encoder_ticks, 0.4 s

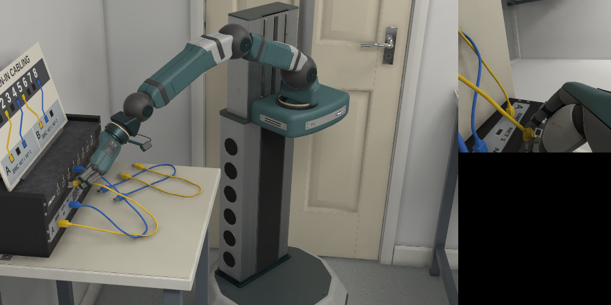R joints 89 56 56 13 -58, 59 -819 130, -50 -48 -72, 69 -72 1, 0, tips 6 35 123, 17 55 125, 6 45 63. Torso joints 595. Base. Camera 1360 -1618 949, -63 64 -44, 71 71 1
3057,2684,2686,2193,1393,0,6,35,123,17,55,125,6,45,63,595,0,0,2048

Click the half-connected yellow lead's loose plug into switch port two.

3057,2684,2687,2193,1393,0,12,56,116,20,35,116,6,45,63,595,0,0,2048
